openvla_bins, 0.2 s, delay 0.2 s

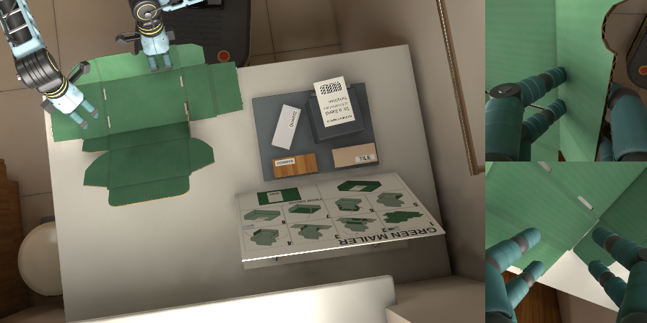R -399 -121 1277, 10 32 94, 76 58 -28, 47, tips 19 -31 131, 19 32 131, -19 31 131, -19 -31 131. L -209 -255 1354, 6 47 88, -16 -87 47, 0, tips 19 7 130, 19 -6 130, -19 -6 130, -19 7 131. Base. Camera 2134, 0 -12 -99

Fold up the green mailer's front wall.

123 136 130 139 134 150 105 128 128 128 128 128 128 128 128 128 128 128 128 128 128 127 155 123 129 0 128 128 128 128 127 129 128 128 129 128 128 127 128 128 128
